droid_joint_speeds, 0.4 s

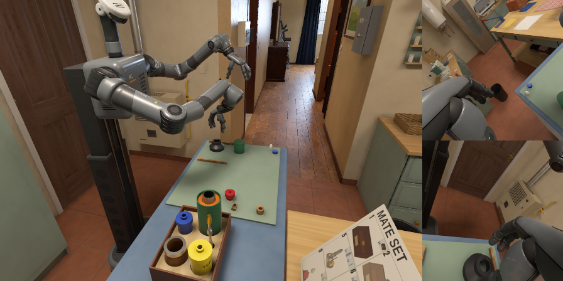R joints 62 22 -55 84 98 -86 -68, 481 85 169, -1 0 -100, -70 71 0, 66, tips 17 6 124, 27 88 125, 6 88 125, -13 40 67. L joints 30 66 -3 113 72 -86 14, 578 324 377, 0 0 -100, -94 34 0, 96, tips 17 13 122, 29 -106 123, 6 -107 125, -18 -107 121. Torso joints 801. Base. Camera 589 -1010 663, -12 88 -46, 99 11 -4

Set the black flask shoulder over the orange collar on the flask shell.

[0.17, -0.67, -0.20, -0.90, -0.05, -0.14, -0.74, 0.31, 0.000, 0.000, 0.000, 0.000, 0.000, 0.000, 0.000, 0.000, 0.000, 0.000, 0.000, 0.000, 0.01, 0.00, -0.01, 0.00, -0.01, 0.00, 0.01, 0.00, 0.000, 0.000, 0.000, 0.000, 0.000, 0.000, 0.000, 0.000, 0.000, 0.000, 0.000, 0.000, 0.000, 0.000, 0.000, 0.000]
